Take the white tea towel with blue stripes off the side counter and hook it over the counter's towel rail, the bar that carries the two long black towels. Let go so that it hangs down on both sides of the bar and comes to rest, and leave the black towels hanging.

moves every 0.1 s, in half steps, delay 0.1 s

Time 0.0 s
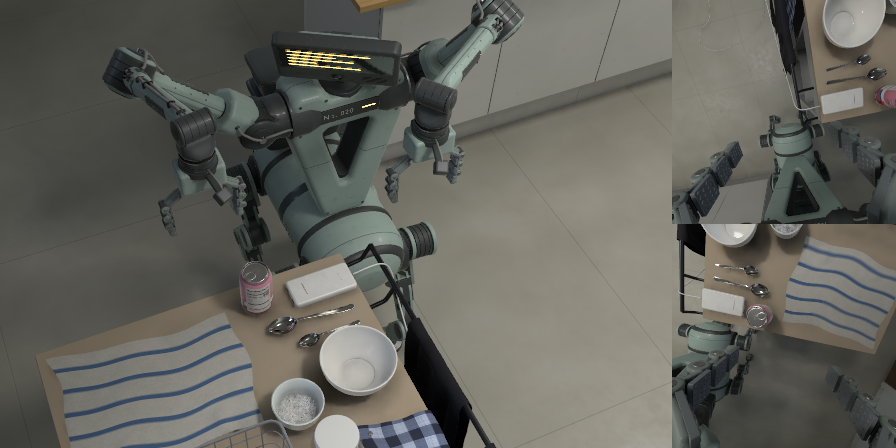C550 R450839529500600500408500461116e410809597 L553843554500600500408500460116e591797629

hold
R495504499497500499500 L507500503
R485510498495500499460 L516502507
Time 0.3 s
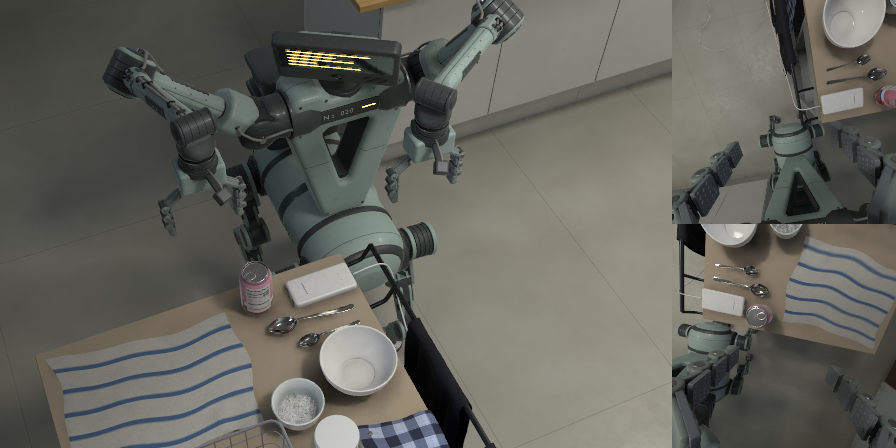C550 R450839529500600500408500461116e410809597 L553843554500600500408500460116e591797629

R468520493489502497460 L533502516
R450532490481502495460e447544529 L550504526
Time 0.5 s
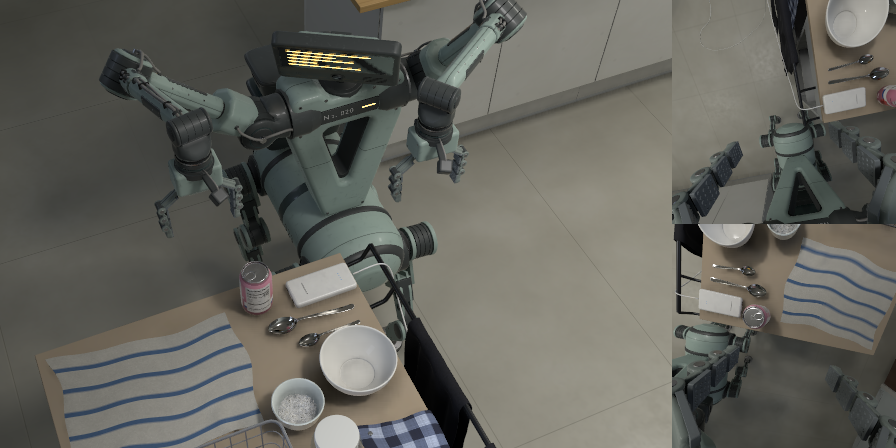C550 R448841528501600497408499461116e408811598 L555843555500600500408500460116e592797629

R439546487475502494500e436556545 L566504533
R434556486470500492500e426580544 L578504537e554504547
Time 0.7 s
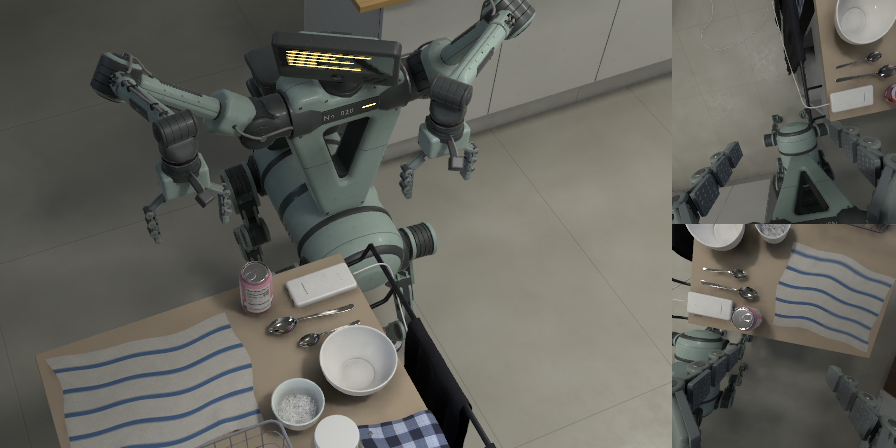C550 R441845527503599488408499462116e403816601 L562844558500600500408500460116e597798633

R441562484470498492460e423606532 L581504538e552506548
R457566479472494489463e440602529 L578506537e550510545
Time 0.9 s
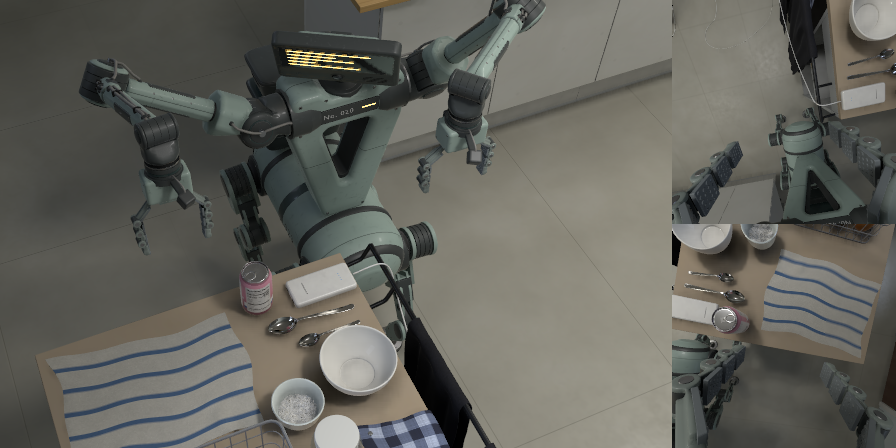C550 R434852525507597477408497462099e394824606 L571845563500600499408499460116e603798638

R474566471474492488500e458580535 L578506537e547514544
R488564468476490487500 L581506538e554524540
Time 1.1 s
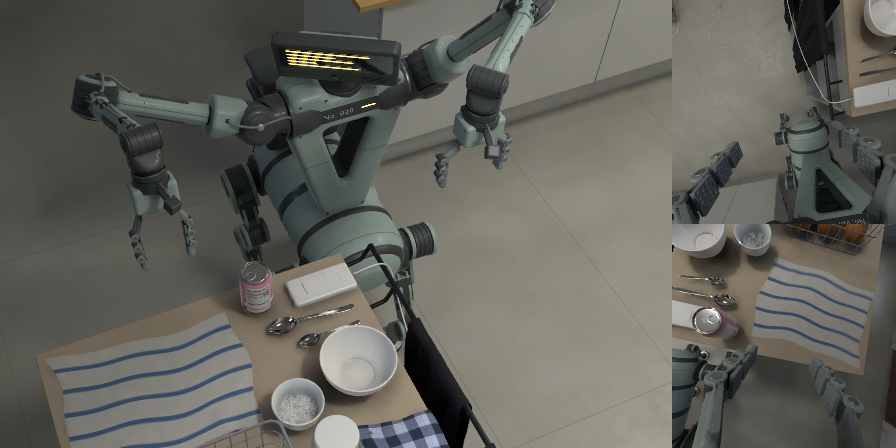C550 R430859523513593467409498459070e387837609 L579845567500600499408499460116e609799643

R503560459478486487500e478564513 L584506539e562536538
R519556447483486487500e489546490 L584506539
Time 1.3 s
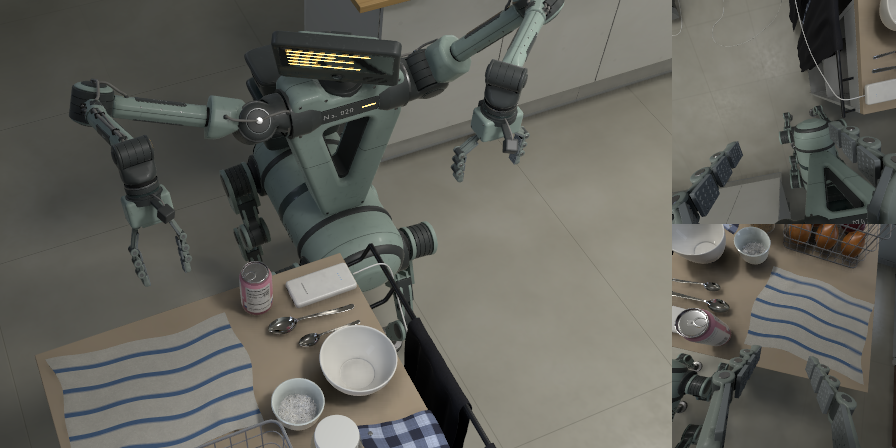C550 R429866519519589459411499455068e383845613 L588846571500600499408499460116e615802648

R530550438489490490500e498534466 L584506539
R541540432493494492500 L585506540
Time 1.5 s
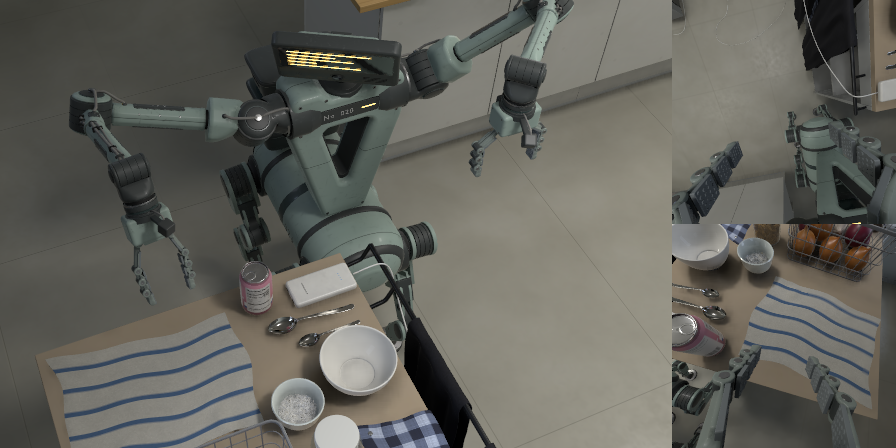C550 R432872512526585455413500451068e382850612 L598846575500600499408499460116e622806653

R548538432 L584506539
R553540436501500502500 L584506539e533528541
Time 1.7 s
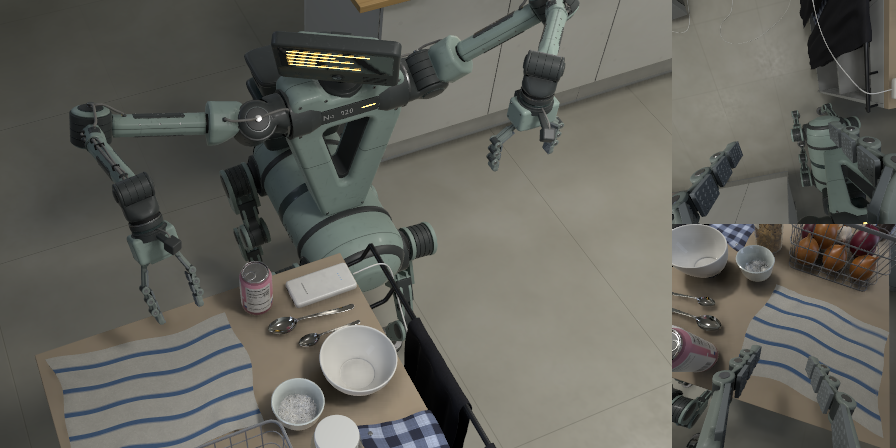C550 R437876504529584454414501449068e382854606 L607847580499600499408499460116e626809658

R551548444505502504500 L579506539e528524539
R546560456509504507500 L569504533e531534528
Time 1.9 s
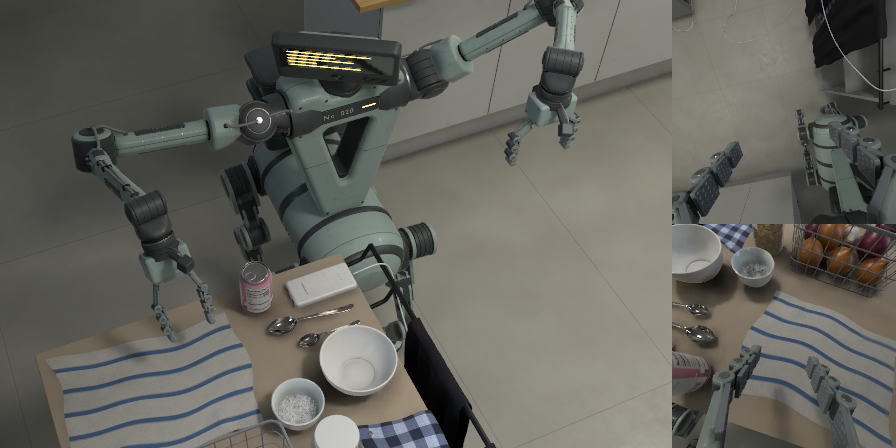C550 R443881498528585455414501449068e385861595 L616848584499600499408499460116e630813663

R542568465512506509500 L558504526e528536516
R537568473512506509500 L541504518
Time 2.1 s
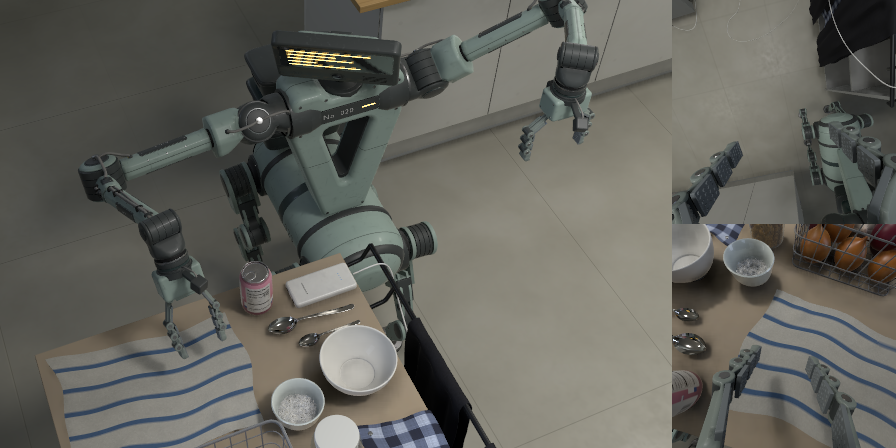C550 R448888493525587458413501450068e389871584 L623848588499600499408499460116e634817666

R528558481511506507500 L521502511
R517540490509504507500 L506498506
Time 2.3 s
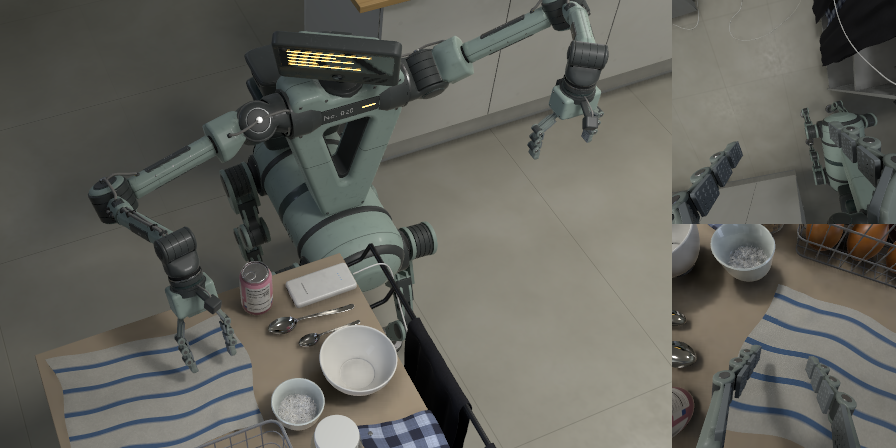C550 R452895491522590462412501452068e394879577 L627849590499600500408499460116e636820668

R510522494
R503508498
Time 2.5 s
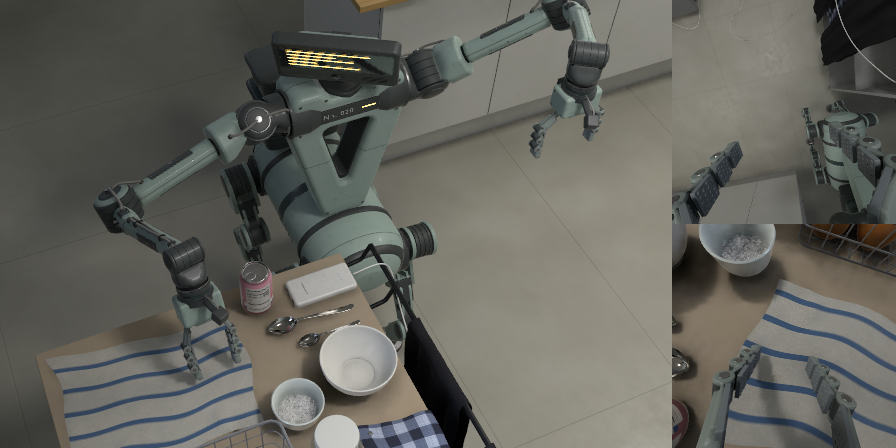C550 R454899490519591464412500453068e397882573 L628849590500600500408500460116e636820668

hold
hold
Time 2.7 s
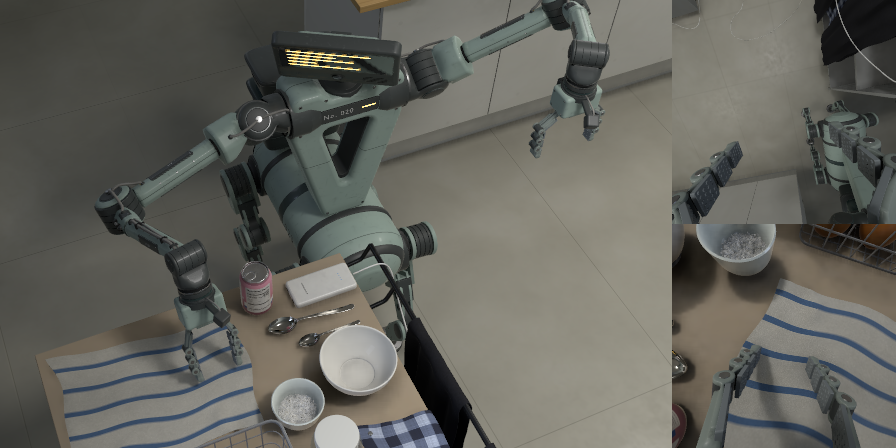C550 R454900489519591464412500453068e398883573 L628849590500600500408500460116e636820668

R500500500
R503502501
R504504502
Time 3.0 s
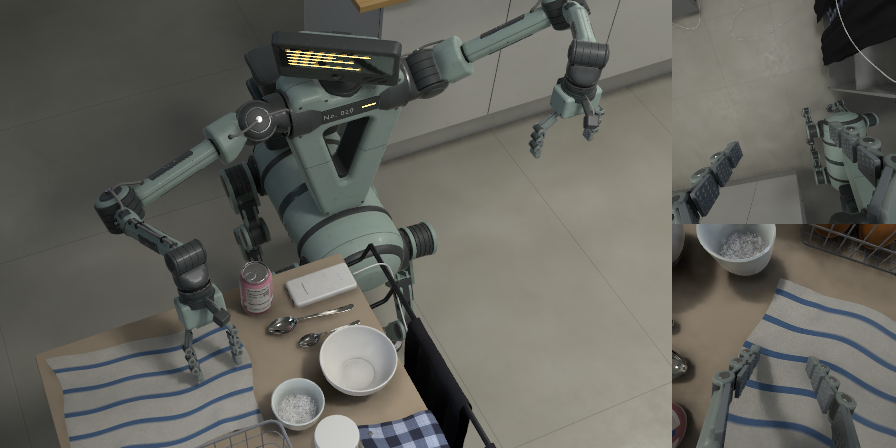C550 R454900490519591464412500453068e398883573 L628849590500600500408500460116e636820668

R507508503
R507508503e498496501
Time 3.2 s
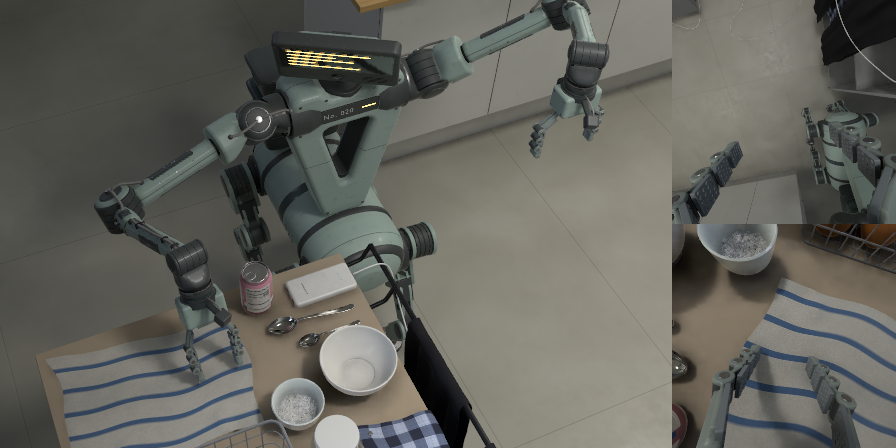C550 R454900490519591464412500453068e398883573 L628849590500600500408500460116e636820668

R507508503e498494501
R507508503502500499500
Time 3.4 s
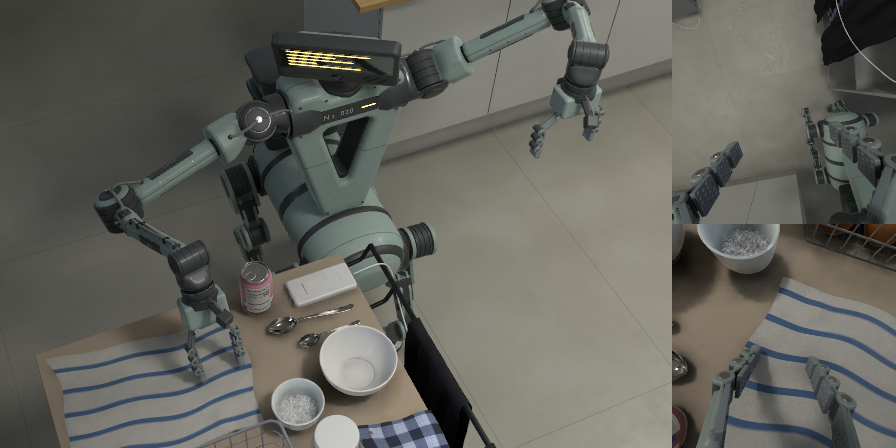C550 R455901490519591464412500453068e397882573 L628849590500600500408500460116e636820668

R504510502
R502512499
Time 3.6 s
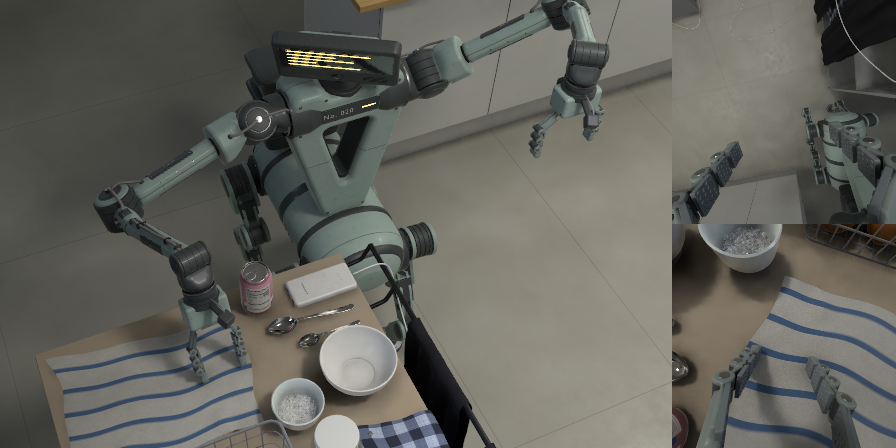C550 R456902490519592465412500453068e397882573 L628849590500600500408500460116e636820668

R500500500
hold
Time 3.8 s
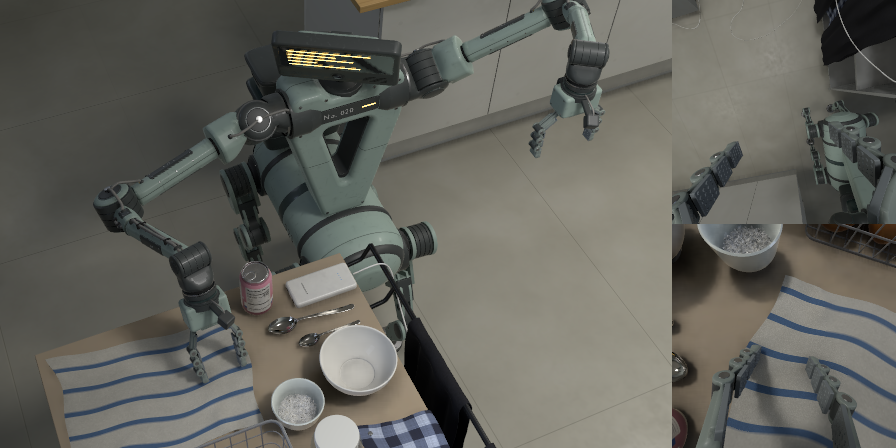C550 R456902490519591465412501453068e397882574 L628848590500600500408500460116e636820668

hold
hold
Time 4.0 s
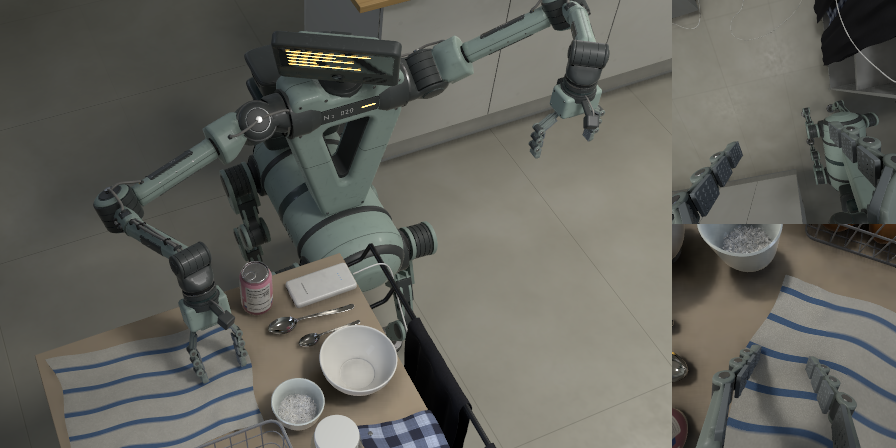C550 R456902490519592465412501453068e397882573 L628849590500600500408500460116e636820668

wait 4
R502502499500500500460
R502502499500500500490
R502504499500500500490
R500504500500500500490
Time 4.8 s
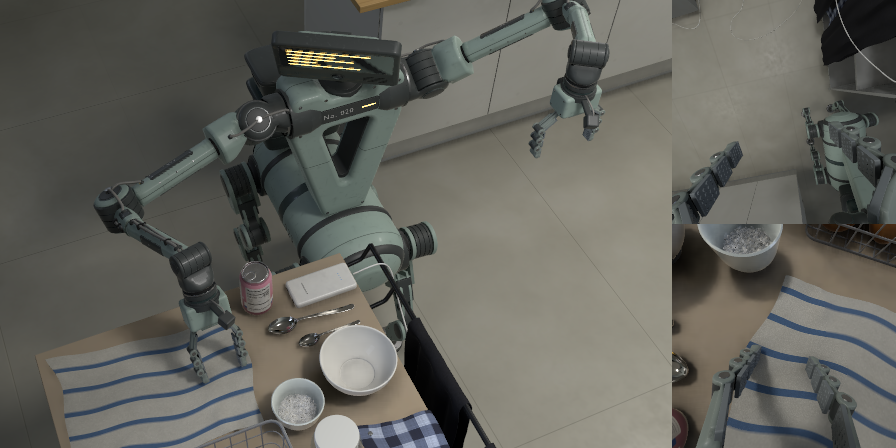C550 R456902490519592465412501453068e397882573 L628849590500600500408500460116e636820668

hold
R499504498501500502490
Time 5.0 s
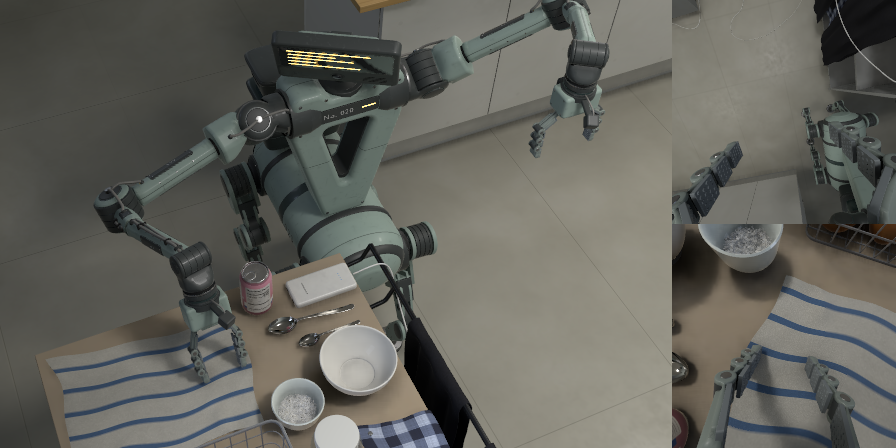C550 R456902490520591465412501453062e397882573 L628849590500600500408500460116e636820668

R499506498499500503490
R499506498499500503490
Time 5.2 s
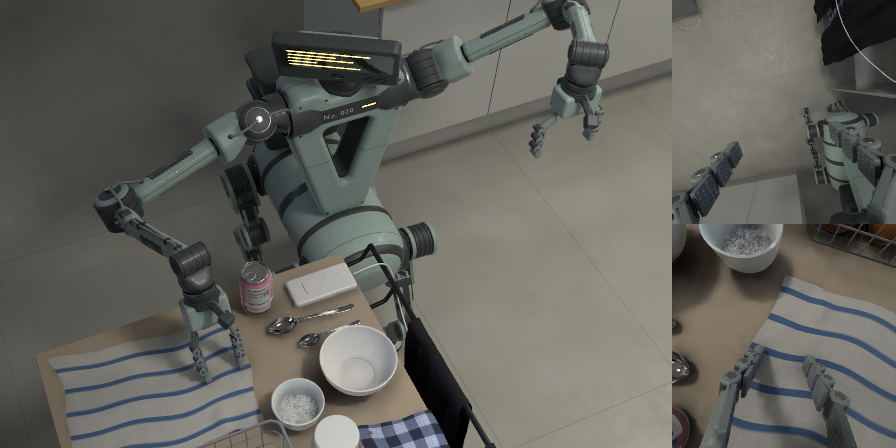C550 R456902490520592465412501453059e398883573 L628849590500600500408500460116e636820668

R499506498501500502490
R499508498500500500490
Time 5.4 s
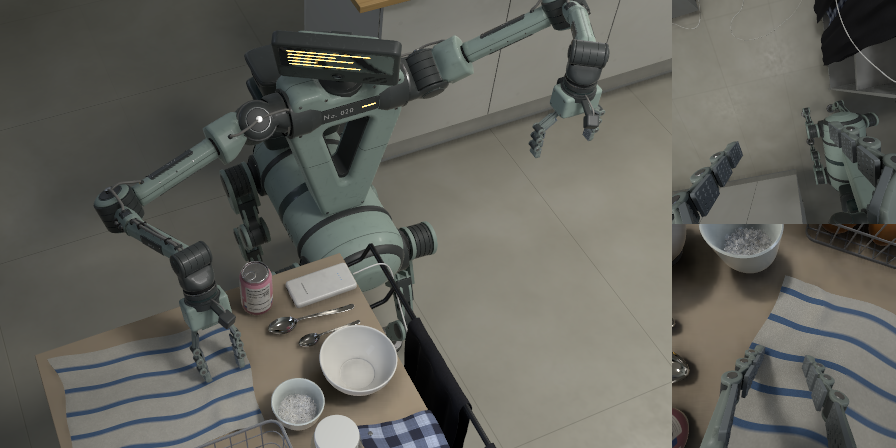C550 R456902490519591465412500453054e398883573 L628849590500600500408500460116e636820668

R499508498500500500490
R499508498501500502490
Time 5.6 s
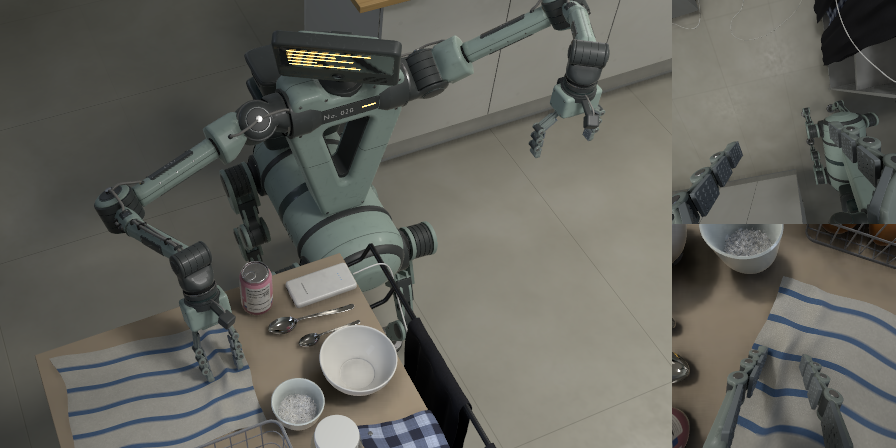C550 R456902490520591465412501453049e397882573 L628849590500600500408500460116e636820668

R499508498501500502490
R500508500501500502490
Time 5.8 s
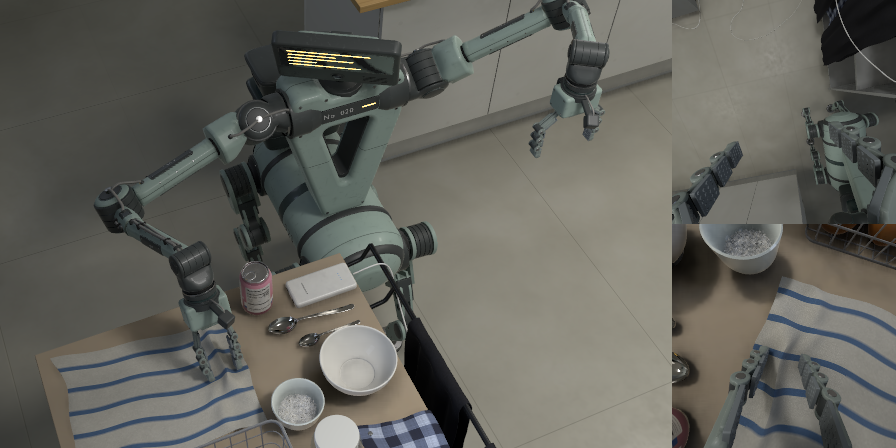C550 R456902490520591465412501453041e398883573 L628849590500600500408500460116e636820668

R498508501499500503490
R497508499499500503490
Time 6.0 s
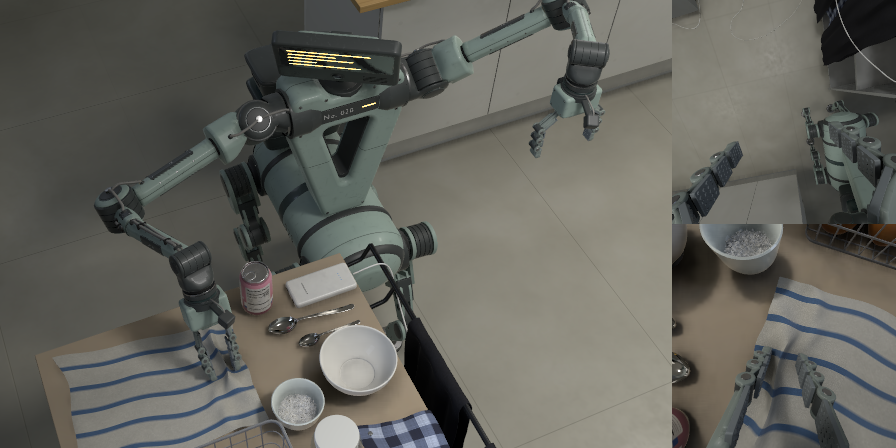C550 R456902490520591465412501453034e398883573 L628849590500600500408500460116e636820668

R497508499501500502490
R499508498501500502490
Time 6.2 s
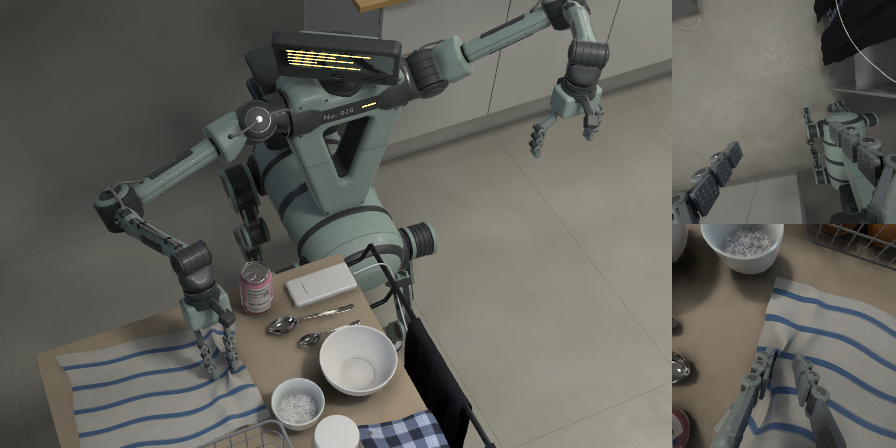C550 R456902490519591464412500453025e397882573 L628849590500600500408500460116e636820668

R499508498501500502490
R497506499501500502484
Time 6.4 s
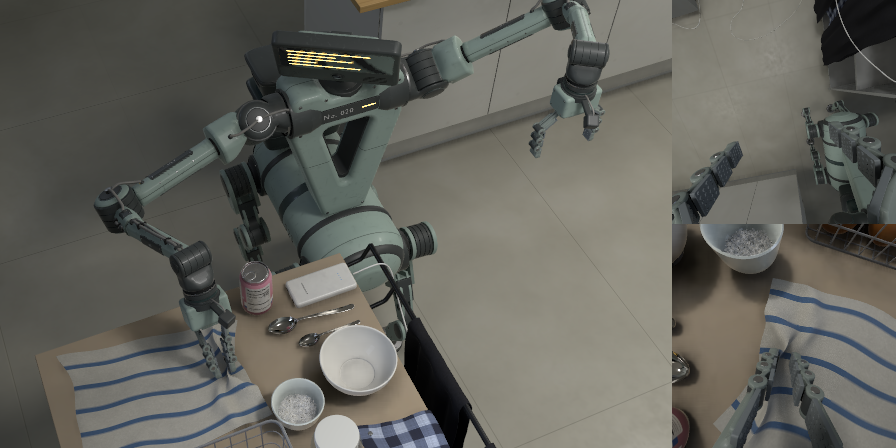C550 R456902490519591465412500453016e398883573 L628849590500600500408500460116e636820668

hold
R500504500
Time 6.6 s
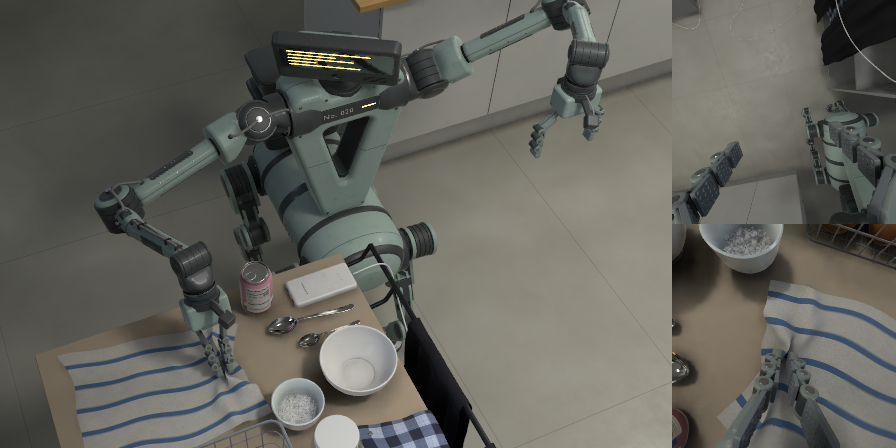C550 R456902490519592465412500453005e398883573 L628849590500600500408500460116e636820668

hold
hold
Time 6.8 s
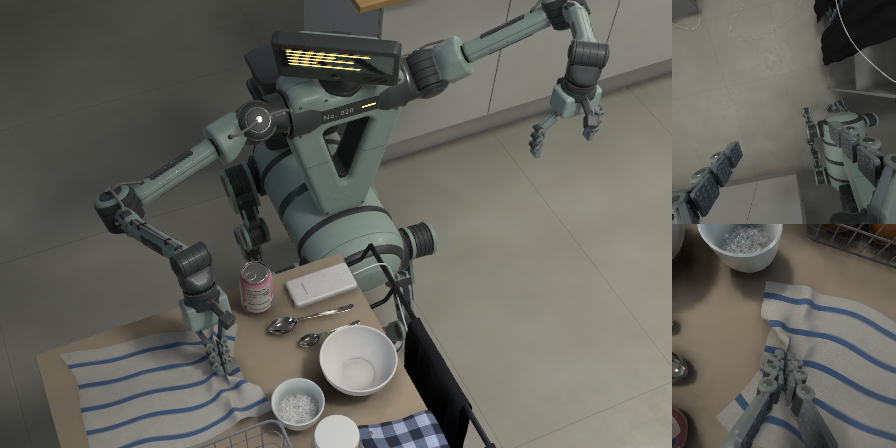C550 R456902490519592465412500453002e398883573 L628849590500600500408500460116e636820668

R499488498
R497472499499502498500
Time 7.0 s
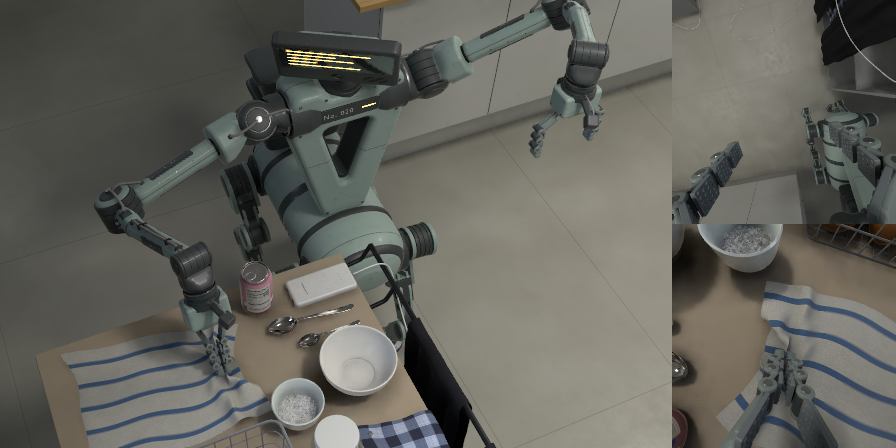C550 R456902490519592465412500453002e398883573 L628849590500600500408500460116e636820668

R495448499499504498500
R492424498501506497500
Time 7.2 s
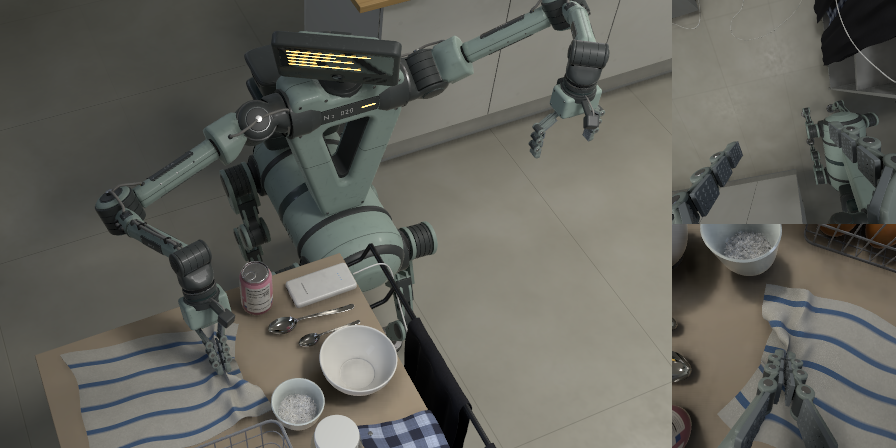C550 R456900490519592465412500453002e398883572 L628849590500600500408500460116e636820668

R492406498500506496500
R491398496498506497500e530472464
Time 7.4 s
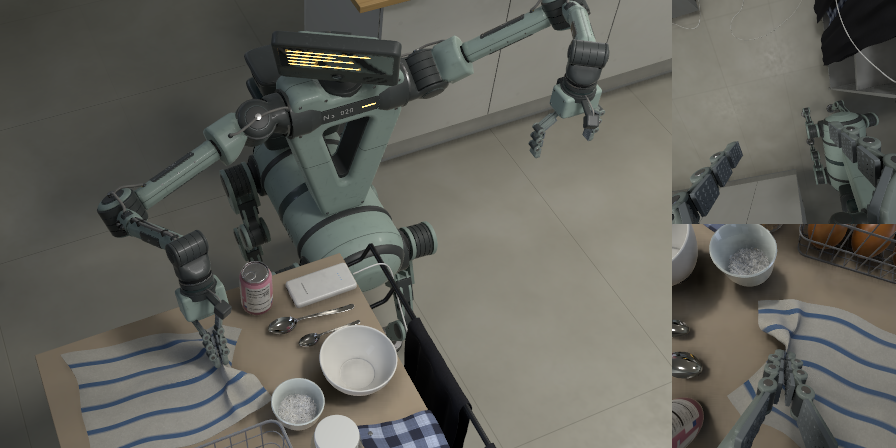C550 R455891490520591464411502455002e401882569 L628849590500600500408500460116e636820668

R491394496498506497500e524454470
R492394498500506496500e520440474
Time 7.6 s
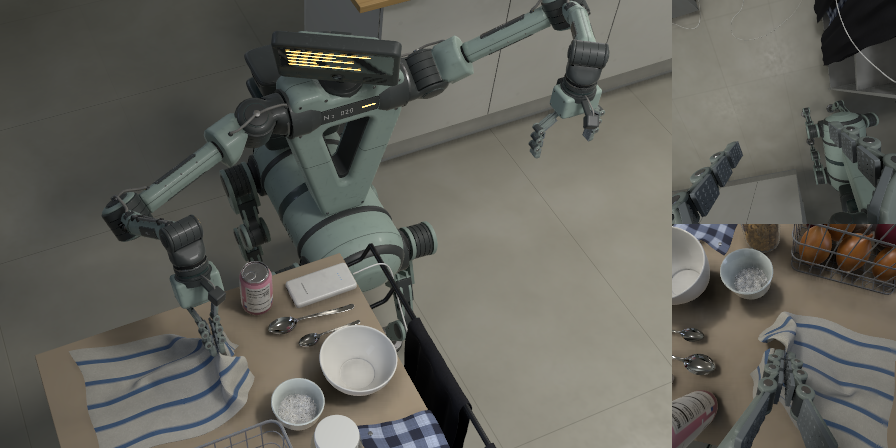C550 R454880490520591463410503457002e404879565 L627848590500600500408500460116e636820668

R491394496500506496500e522434478 Le500500500
R492394495498506497500e524426481
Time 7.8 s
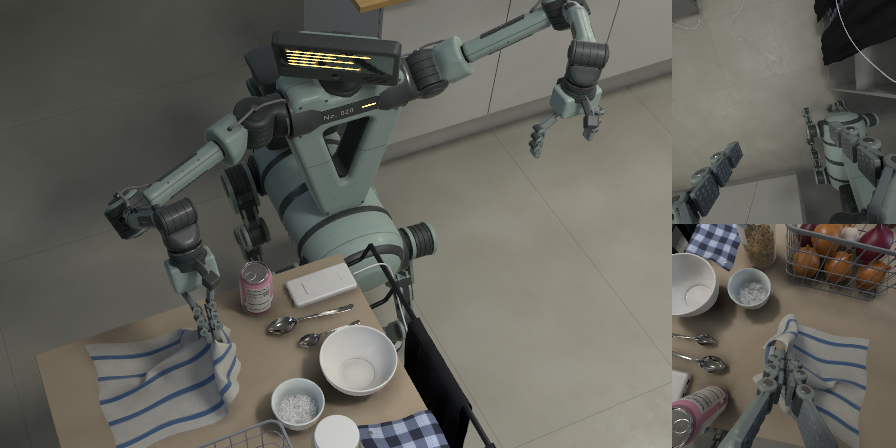C550 R453868489521591463409504459002e407873562 L628849590500600500408500460116e636820668

R492394495498508497500e522424489
R496392498499508494500e521418497
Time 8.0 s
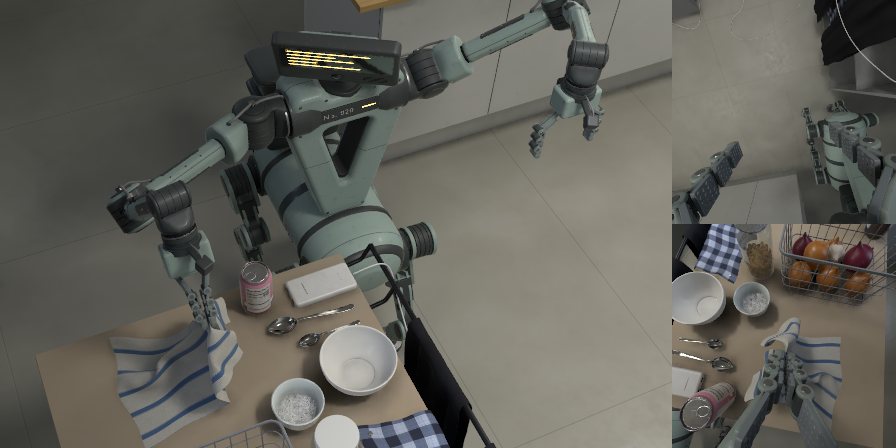C550 R452856489521591463408506461002e409865560 L628849590500600500408500460116e636820668

R505396501499510491500e521412504
R517398506501514490500e524412509
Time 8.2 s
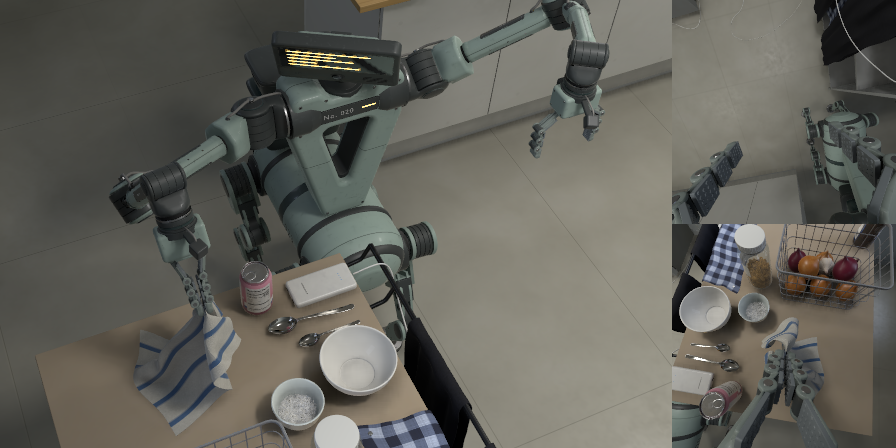C550 R451845488522590463407508464002e412855559 L628849590500600500408500460116e636820668

R531400509502516487500e531414509
R545404513504518484500e538416510
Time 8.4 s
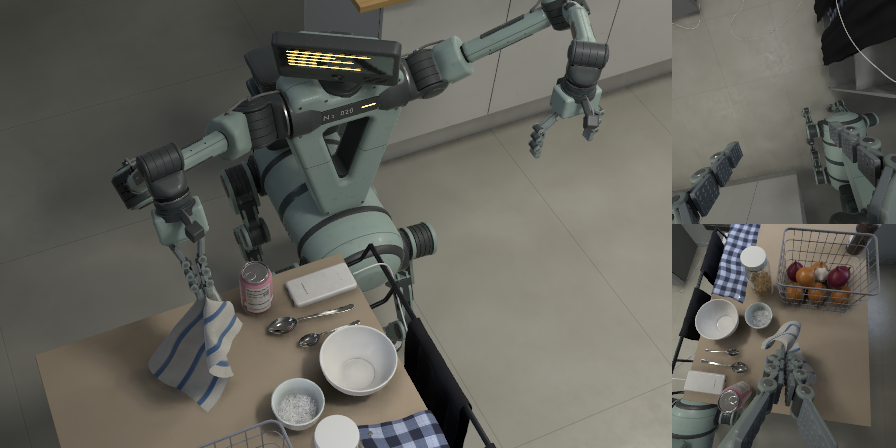C550 R453833489524590463406512469002e415845560 L627849590500600500408500460116e636820668

R550408514508520482500e547418512
R553408515508522482500e555418514
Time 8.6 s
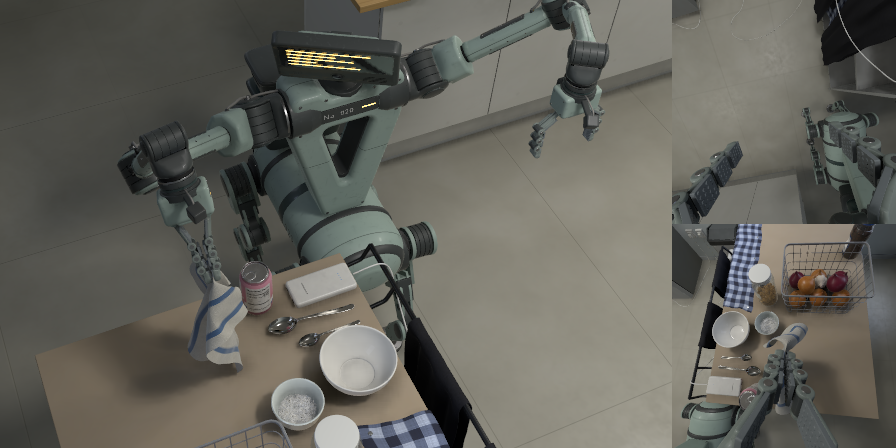C550 R458823490527589463405518475002e420836561 L627849590500600500408500460116e636820668

R554410517508522482500e560422518
R557418517506520483500e562428519
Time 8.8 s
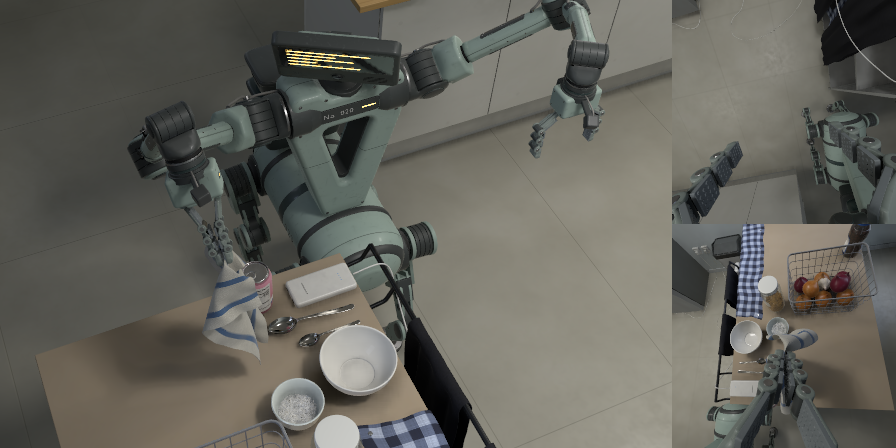C550 R463812492530588464405526484002e426826562 L627849590500600500408500460116e636820668

R565436524507518484500e551448516
R577456531506518487500
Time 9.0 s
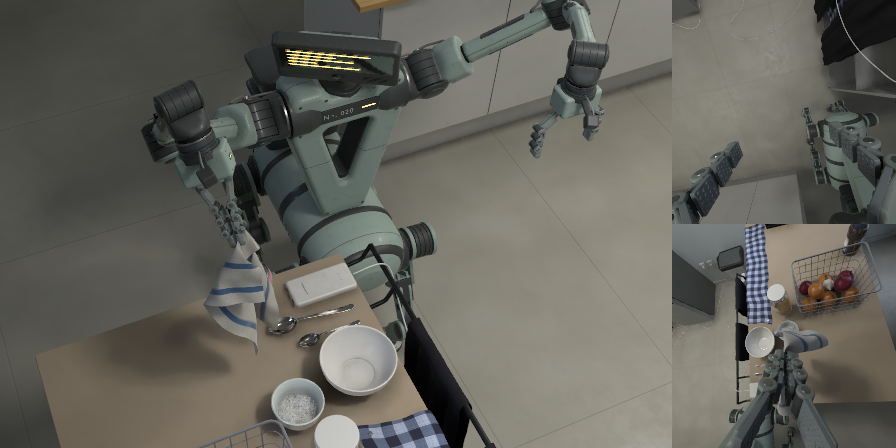C550 R470803494533587464406533492002e433818564 L628849590500600500408500460116e636820668

R585480538504516488500
R591496544504514488500
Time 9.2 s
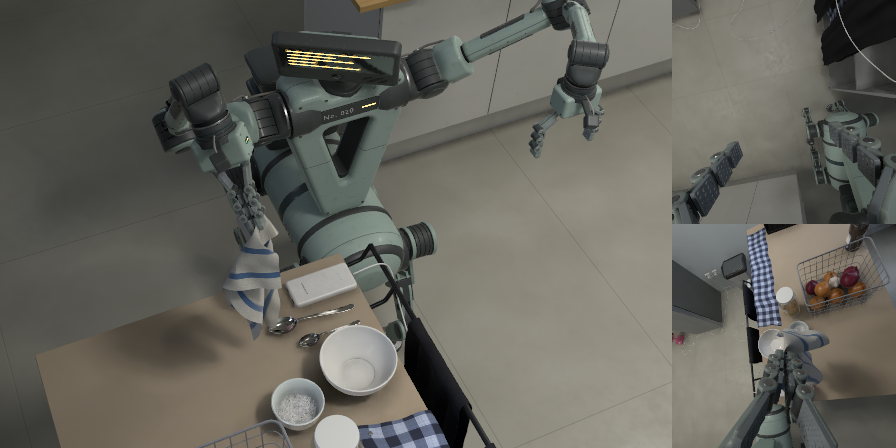C550 R478798498535586464407537500002e438814565 L628848590500600500408500460116e636820668

R594504544507514489500
R597504545507514489500e514498496
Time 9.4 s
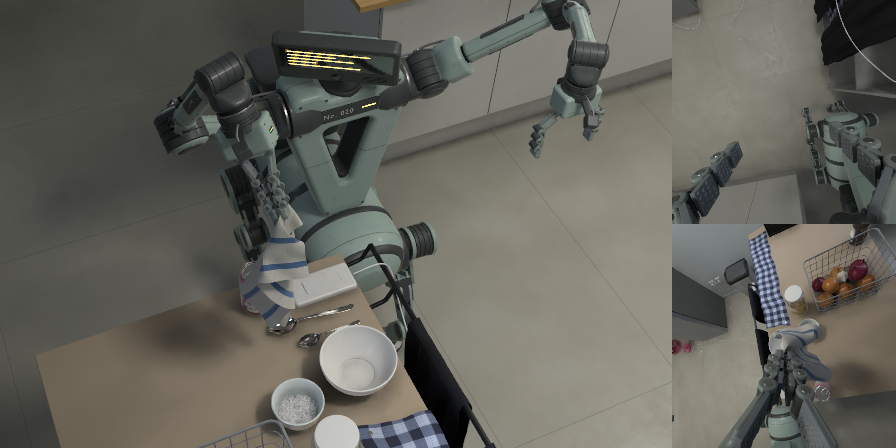C550 R488797502536585463409541506002e438815565 L628849590500600500408500460116e636820668

R598504547506512490500e516494500
R596504548506512490500e522492498
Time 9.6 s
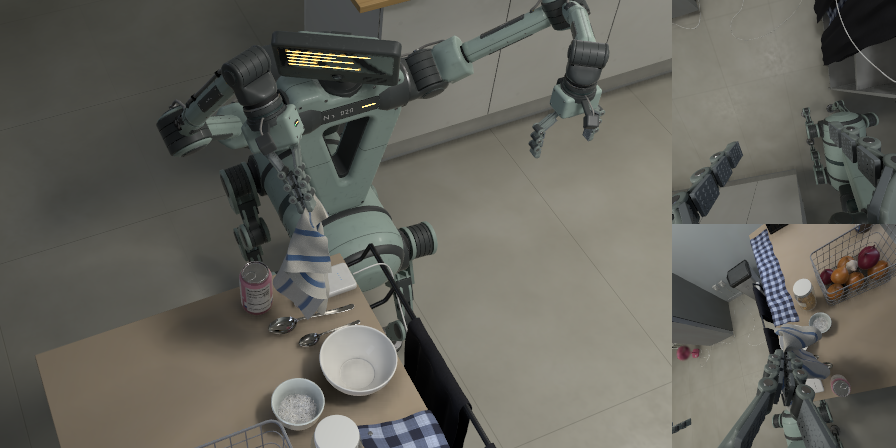C550 R499798507537585463411544512002e440815564 L628849590500600500408500460116e636820668

R596506548507514489500e528492497
R598506547507514489500e534490498
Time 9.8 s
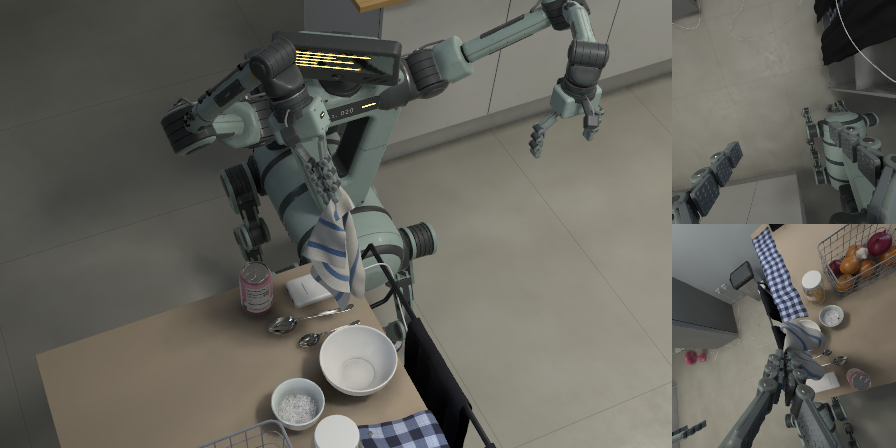C550 R509798512538584462414547517002e442814564 L628849590500600500408500460116e636820668

R598504547506514490500e539488500
R596504548506512490500e542486500
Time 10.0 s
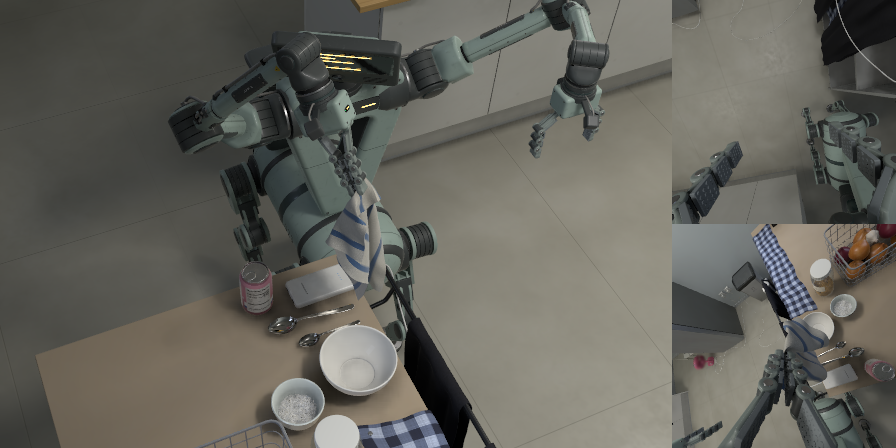C550 R520799518540584462417550524002e446812564 L628849590500600500408500460116e636820668

R596504548506512490500e544484504
R595504546506514490500e551484507
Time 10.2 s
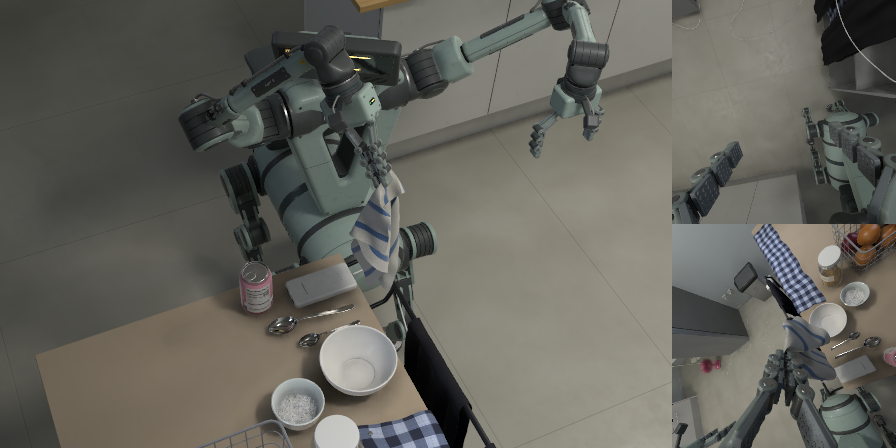C550 R531799523540583462420552529002e451810564 L628849590500600500408500460116e636820668

R595504546507514489500e555484509
R595508546507514489500e556486511
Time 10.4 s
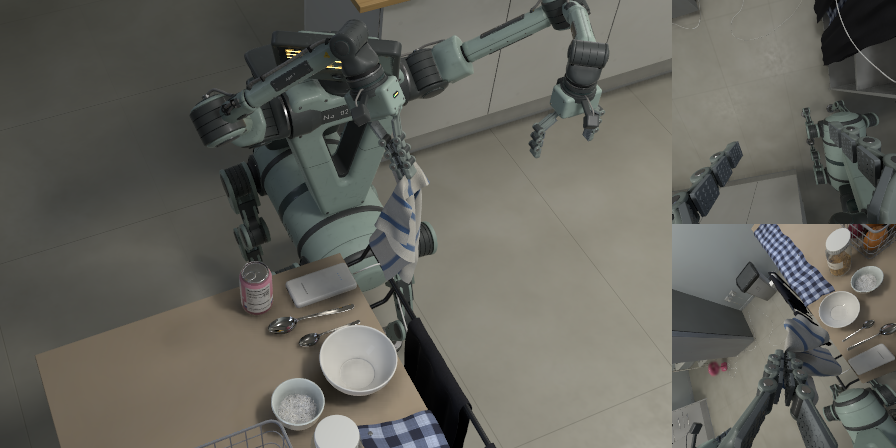C550 R542800528541582461423554534002e457808565 L627849590500600500408500460116e636820668

R588520543508514490500e552490509
R579534539510516494500
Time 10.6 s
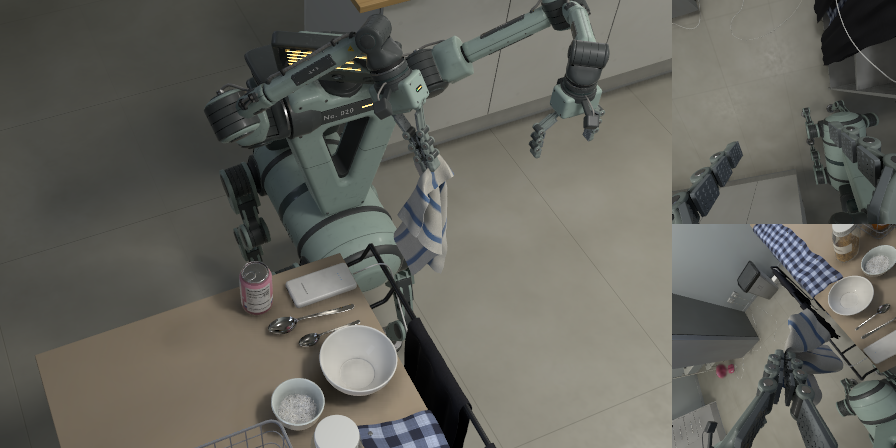C550 R552800533542582461428556540002e464807566 L628849590500600500408500460116e636820668

R567556535515518498500
R556576532520520502500
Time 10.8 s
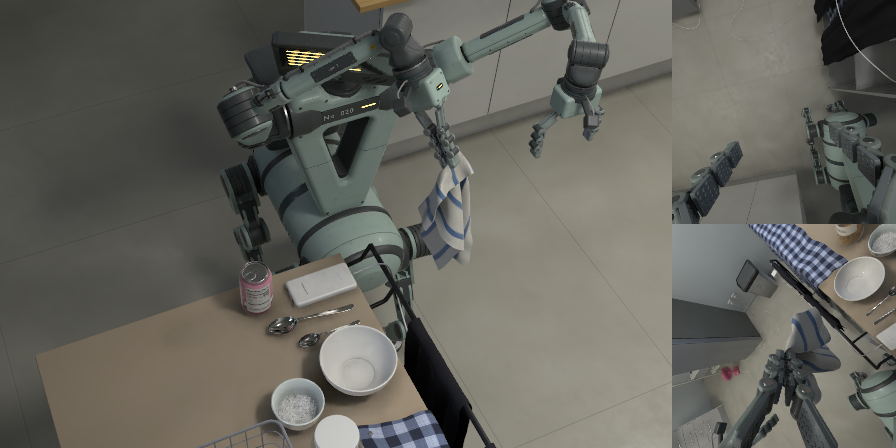C550 R561804538542582462432556547002e469806567 L628849590500600500408500460116e636820668

R546586526523520503500
R539592523524520505500e531518486
